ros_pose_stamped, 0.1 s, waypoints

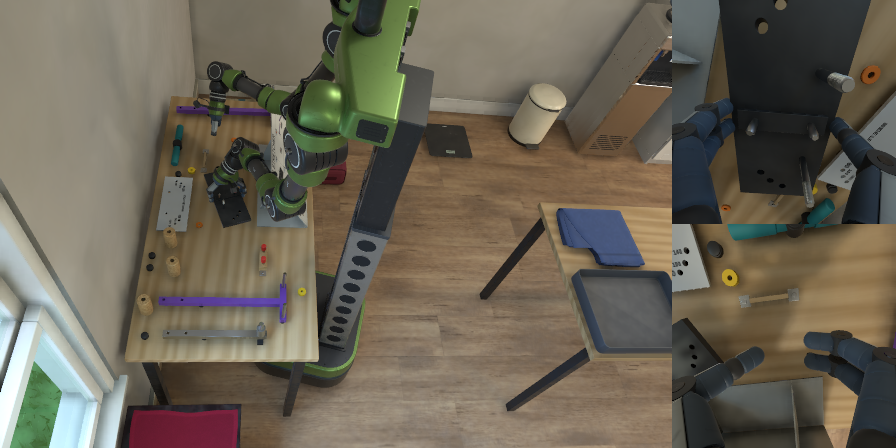R 535 -322 951, 9 2 -100, 22 -97 0, 37, tips 0 -27 130, 12 26 131, -12 26 131. L 412 -87 878, -1 0 -100, 82 57 0, 98, tips 0 57 145, 12 -58 147, -12 -58 147. Base. Camera -2 1055 2446, 0 -59 -81, -97 -20 15
right_pose: {position: {x: 0.5348, y: -0.3219, z: 0.9512}, orientation: {x: -0.993, y: -0.112, z: -0.048, w: 0.007}}
right_gripper: {position: 0.0367}
right_thumb: {thumb_x: 0.0000, thumb_y: -0.0274, thumb_z: 0.1297}
right_index: {index_x: 0.0115, index_y: 0.0264, index_z: 0.1306}
right_middle: {middle_x: -0.0115, middle_y: 0.0264, middle_z: 0.1306}
left_pose: {position: {x: 0.4123, y: -0.0874, z: 0.8780}, orientation: {x: -0.462, y: -0.887, z: 0.000, w: 0.003}}
left_gripper: {position: 0.0982}
left_thumb: {thumb_x: 0.0000, thumb_y: 0.0569, thumb_z: 0.1454}
left_index: {index_x: 0.0115, index_y: -0.0584, index_z: 0.1468}
left_middle: {middle_x: -0.0115, middle_y: -0.0583, middle_z: 0.1466}
base: {forward: 0.0000, left: 0.0000, turn_left: 0.000}

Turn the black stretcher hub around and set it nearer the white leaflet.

right_pose: {position: {x: 0.5345, y: -0.3209, z: 0.9515}, orientation: {x: -0.992, y: -0.113, z: -0.049, w: 0.006}}
right_gripper: {position: 0.0365}
right_thumb: {thumb_x: 0.0000, thumb_y: -0.0276, thumb_z: 0.1297}
right_index: {index_x: 0.0115, index_y: 0.0269, index_z: 0.1309}
right_middle: {middle_x: -0.0115, middle_y: 0.0269, middle_z: 0.1309}
left_pose: {position: {x: 0.4133, y: -0.0891, z: 0.9052}, orientation: {x: -0.374, y: -0.928, z: -0.002, w: -0.001}}
left_gripper: {position: 0.0833}
left_thumb: {thumb_x: 0.0000, thumb_y: 0.0172, thumb_z: 0.1414}
left_index: {index_x: 0.0115, index_y: -0.0240, index_z: 0.1456}
left_middle: {middle_x: -0.0115, middle_y: -0.0248, middle_z: 0.1454}
base: {forward: 0.0003, left: 0.0003, turn_left: 0.000}
